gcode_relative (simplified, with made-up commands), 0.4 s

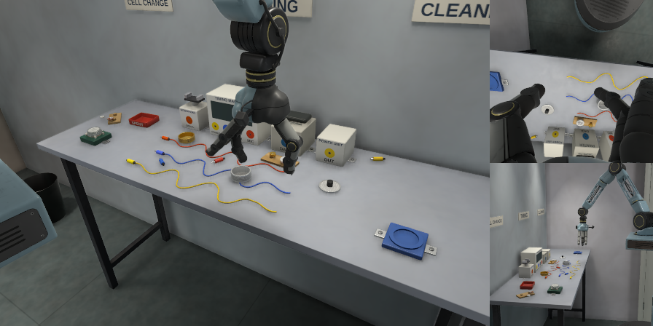R 599 -175 177, 0 0 -100, -23 97 0, 93, tips 0 -62 176, 30 121 160, 0 54 178, -30 121 160. Camera 83 -614 578, 62 59 -52, 67 -74 -5

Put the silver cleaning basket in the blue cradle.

G91 G1 X42.5 Y74.4 Z-38.4 A0.4 B0.2 C3.0 S93.6
M100 (index) 0.0 1.4 -0.5
M100 (middle) 0.0 -0.4 0.0
M100 (ring) 0.0 1.4 -0.5
